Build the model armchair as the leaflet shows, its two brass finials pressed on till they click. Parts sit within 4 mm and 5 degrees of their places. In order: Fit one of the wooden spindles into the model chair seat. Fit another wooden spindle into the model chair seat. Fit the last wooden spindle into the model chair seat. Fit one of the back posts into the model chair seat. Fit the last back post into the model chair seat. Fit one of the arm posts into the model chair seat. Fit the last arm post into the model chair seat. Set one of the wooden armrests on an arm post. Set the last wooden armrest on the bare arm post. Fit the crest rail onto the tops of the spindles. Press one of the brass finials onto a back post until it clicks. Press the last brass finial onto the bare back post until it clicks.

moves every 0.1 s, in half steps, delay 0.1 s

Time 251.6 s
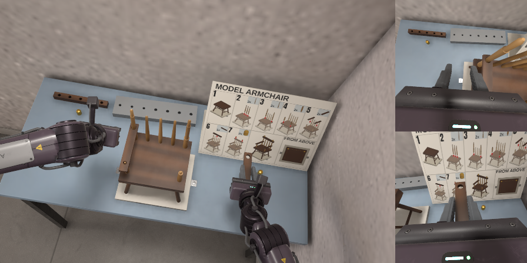C563 R562745338511552585599500487023e583693208 L457728357508582556599500485038e384654290

R426426513
R426426513
R426426513
R428426514e474468554
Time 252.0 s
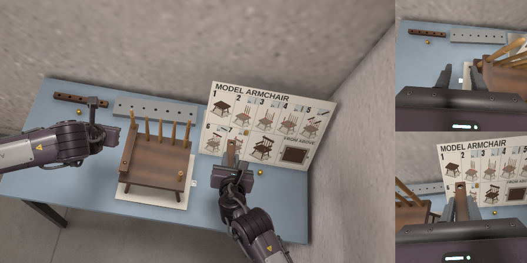C563 R546729341511552585599500487023e580688216 L457728357508582556599500485038e384654290

R428426514500502500500
R429424512
R431426512
R435432509
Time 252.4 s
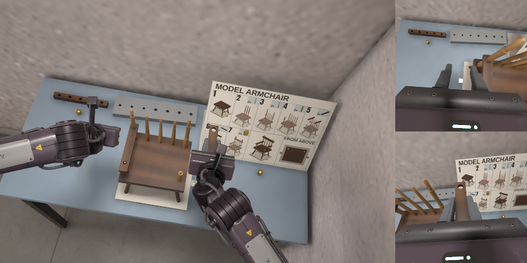C563 R530713344512552585599500486023e573681227 L456728357508582556599500485038e384654290

R449446505
R466462504
R486480501
R497494498
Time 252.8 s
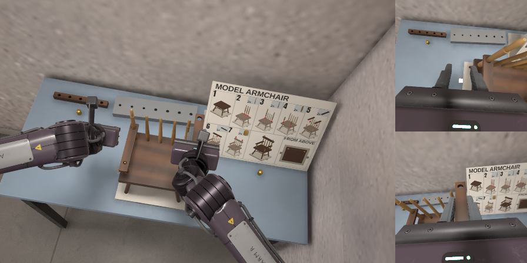C563 R520703346512552585599500486023e566676234 L456728357508582556599500485038e384654290

hold
hold
hold
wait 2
R503498495
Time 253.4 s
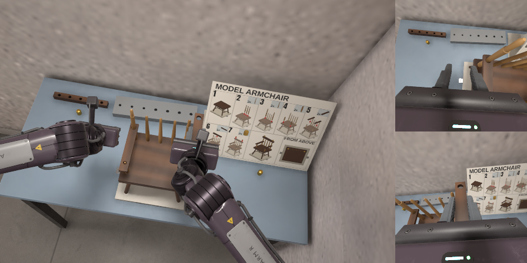C563 R520703346512552585599500486023e565676235 L456728357508582556599500485038e384654290

hold
hold
hold
R480500498
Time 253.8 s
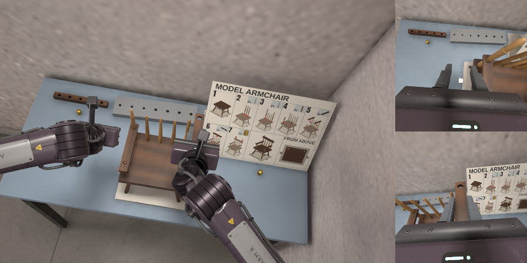C563 R520703346512552585599500486023e566676235 L456728357508582556599500485038e384654290

R462502499
R467512497
R483524497
R495532497
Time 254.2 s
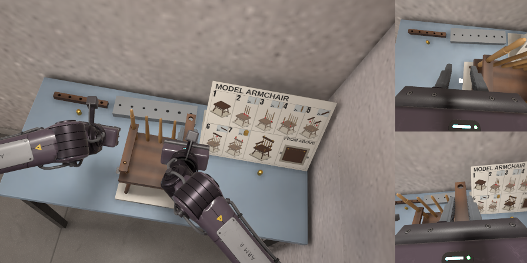C563 R514705346512552584599500486023e563676237 L456728357508582556599500485038e384654290

R501534498
R502536497
R502538497
R501542498
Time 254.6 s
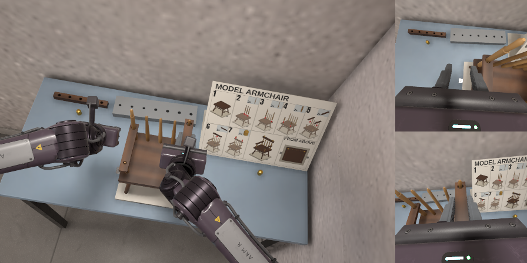C563 R514713346512552585599500486023e563679238 L456728357508582556599500485038e384654290

R501550498
R500556496
R500558496
R501548498
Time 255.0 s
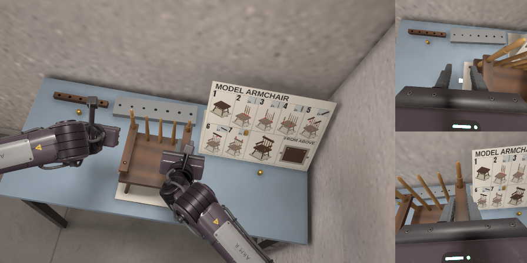C563 R514725346512552584599500486023e564684237 L456728357508582556599500485038e384654290

R501536498
R501528498e497506501
R500526496e497504501
R500514496
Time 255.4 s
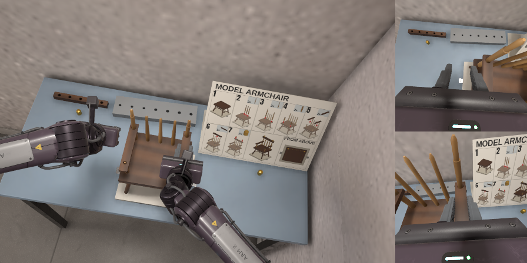C563 R514733347512552585599500486023e564687237 L456728357508582556599500485038e384654290

hold
hold
R501500498501500498514
hold
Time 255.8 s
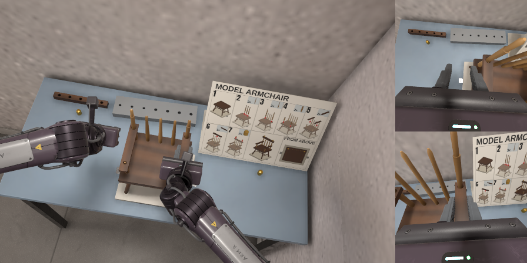C563 R514735347512552585599500486023e564688237 L456728357508582556599500485038e384654290

R500500496500500500500
hold
hold
R501496498
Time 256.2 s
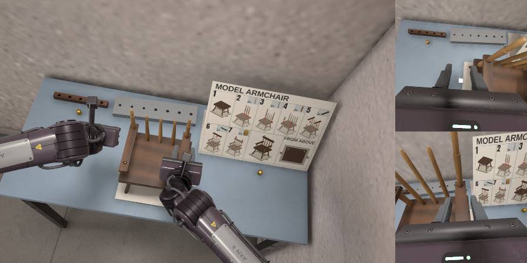C563 R514735346512552585599500486037e564688237 L456728357508582556599500485038e384654290

R501482494 L495504497502504501500
R499462486 L482514499503512499500
R508442477 L468528500505522496500
R527428472 L455538498506528494500e414560477
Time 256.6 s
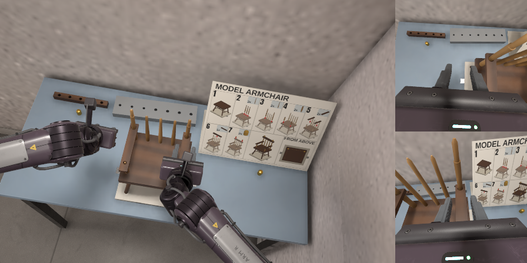C563 R514731345512552585599500486037e565687236 L455729357511582557598500481038e381655290

R547424469 L450544499508532493500e408576468
R564428468 L452544500507534492500e413578460
R576436467 L459536500506530494500e433560460
R582442466 L469526498505522496500e458540469
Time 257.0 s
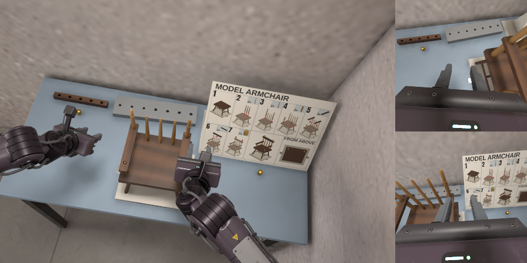C563 R525714339512552585599500486037e572681228 L443740358530578555590496457038e361670282

R582446466 L483516497504512498500
R579452467e529480445 L495506497501506498500
R567462471e522486453 L499500497
R550472478
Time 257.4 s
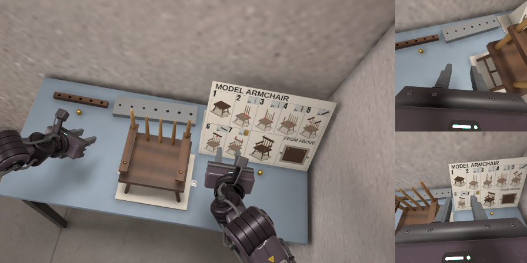C563 R543703332512552585599500486037e580677215 L440743358536576554586495449038e355676277

R529484485
hold
R502496497
hold
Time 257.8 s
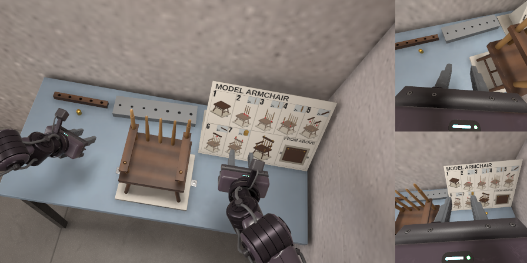C563 R548700329512552585599500486037e582677209 L440743358536576554586495449038e354676277

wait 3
L502498497
L503498495
hold
hold
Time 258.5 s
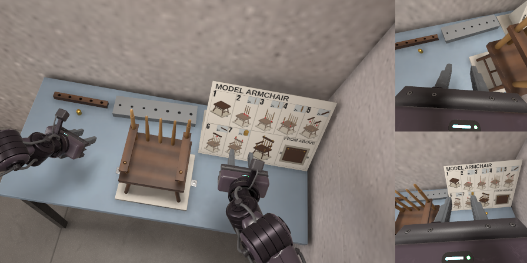C563 R548700329512552585599500486037e582677210 L440743357536576554586495449038e355676277

hold
B501503499
B504510494
B508521488
B512531482
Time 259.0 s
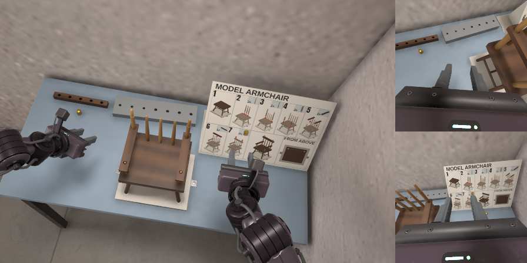C563 R548700329513552585599500485037e581677210 L441743358537576554585496448038e354676279

L493502505 B516540477
B520548473
B522554470
B523556468
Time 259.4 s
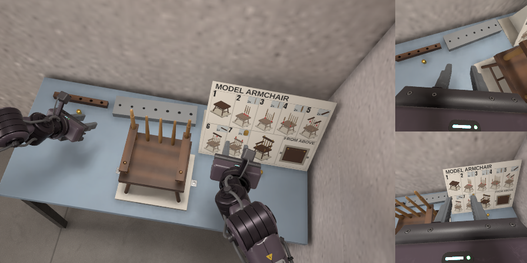C563 R545700335517552584598500480037e570677215 L439743370539576552583495444038e348676299

B524557468
B524556468
B522553470
B520547473
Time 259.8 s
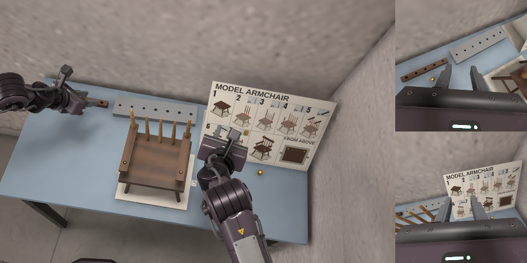C563 R540700347527552581595500469037e553677223 L439743393545576547576495435038e341676329

B517540477
B513532481
B509522487
B505512493
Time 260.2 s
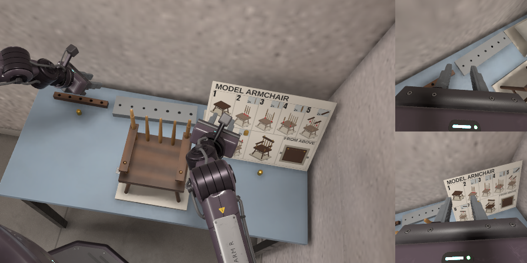C563 R538700355533552579593499462037e542677230 L440743409548576543571495429038e338675351

L501496494
hold
hold
hold
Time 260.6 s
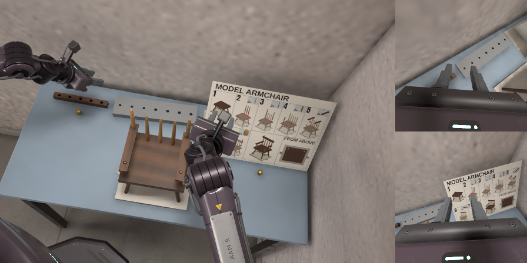C563 R538700356533552579592500461037e540677231 L441743410549576543570495429038e337675355

hold
hold
hold
hold
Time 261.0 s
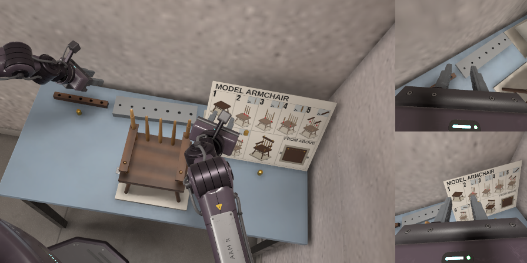C563 R538700356533552579592500461037e540677231 L441743411549576543570495429038e337676355

hold
hold
L487510502503508499508
L475522507504518498500
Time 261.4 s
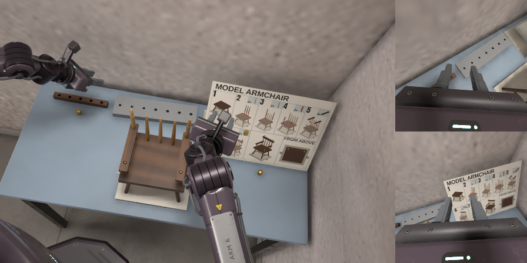C563 R538700356533552579592500461037e540677231 L441743411549576543570495429038e337676355

L463534509506526494500
L455540511507532492500
L449546513507534492500
L449544513507534492500
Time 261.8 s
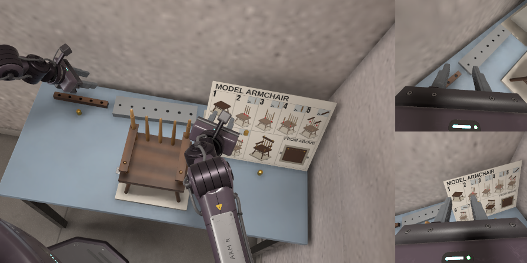C563 R537700356533552579592500461037e540677231 L433750413559573536555496417046e330681350

L449546513507534492500
L450546511507536492500
L450546511504536493500
L450546511502534492500e521510519
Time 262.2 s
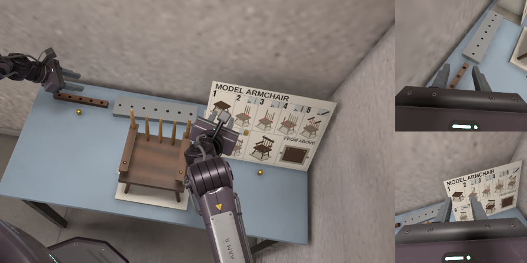C563 R537700356533552579592500461037e540677231 L422761416571567522531498405046e326685347

L450546511503534490500e528518523
L448544510503534490500
L451542509503534490500
L455538507502532492500
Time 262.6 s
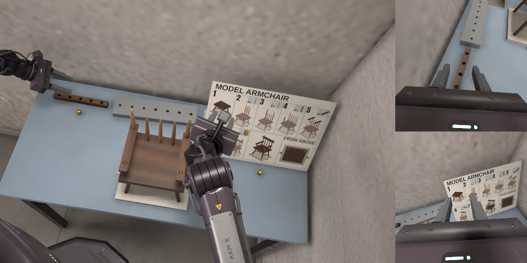C563 R537700356534552579592500461037e540677231 L410772419578562503505499400046e331687351

L464532503501524494500
L474520501500516496500
L487508499501510498500
hold
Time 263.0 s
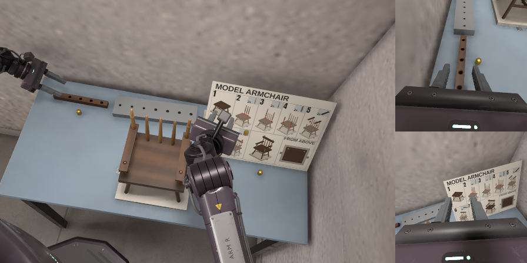C563 R538700356534552579592500461037e540677231 L402779421581558489486500401046e339693356

hold
L499498497
hold
L509506496
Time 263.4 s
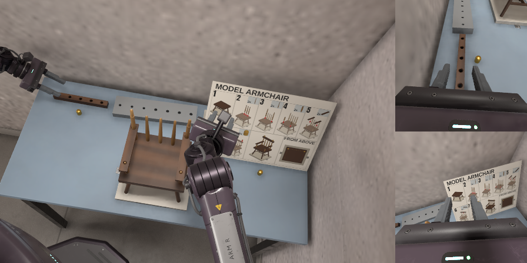C563 R538700356534552579592500461037e540677231 L402780421580558488484500401046e340693357

L525522493500498500500
L528534491
L523536492
L517536494
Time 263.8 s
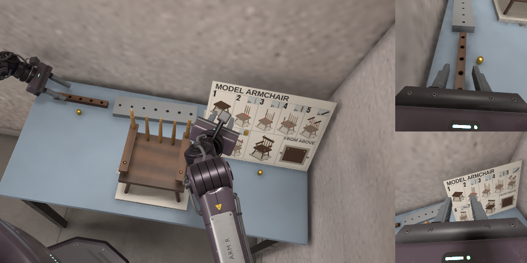C563 R538700356534552579592500461037e540677231 L406785420581558488485500401046e342696358

L512534495
L507524495
hold
L499498497500498500500
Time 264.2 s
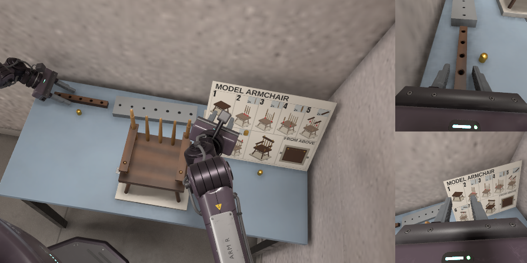C563 R537700356533552579592500461037e540677231 L409792420581558488485500401046e346702359

hold
L499498497500500500460
L501498498500500500460
L501498498500500500460
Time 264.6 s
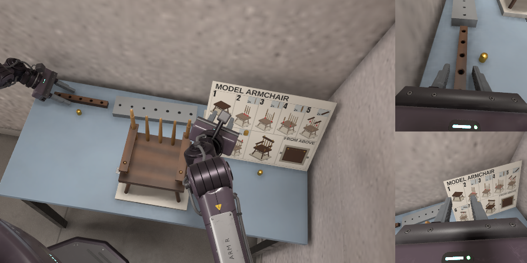C563 R537700356534552579592500461037e540677231 L408792420581558488486500401046e346702358

hold
L502498497500500500467
hold
hold
hold
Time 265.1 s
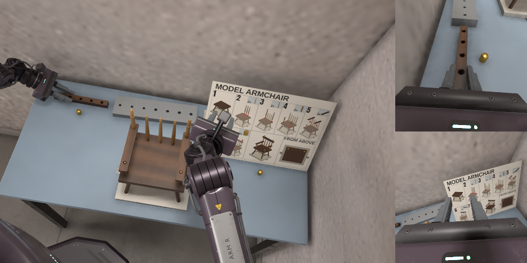C563 R537700356534552579592500461037e540677231 L409792420581558488486500401021e346702358

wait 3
L499498497
hold
hold
L502474497
L506448494
L521432484
L537426468
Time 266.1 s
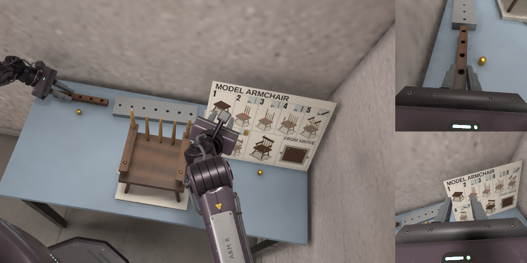C563 R537700356533552579592500461037e540677231 L409787420581558488486500401021e344698358

L549420459
L554416457
L555416455
L553416454
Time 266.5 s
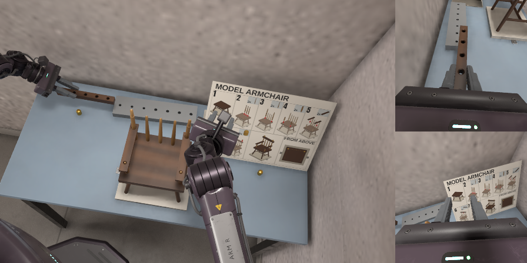C563 R538700356534552579592500461037e540677231 L419771412581558489486500401021e336687355

L552414453
L552414453
L552414453
L552414453
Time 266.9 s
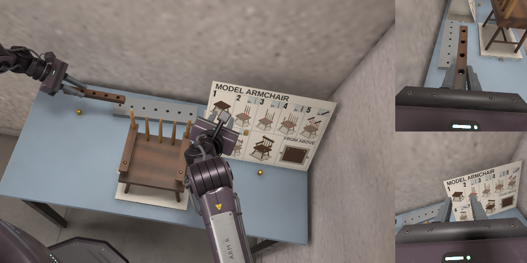C563 R537700356533552579592500461037e540677231 L431753403581558489486500401021e330684350

L550414452
L549414450
L549414450
L549416450
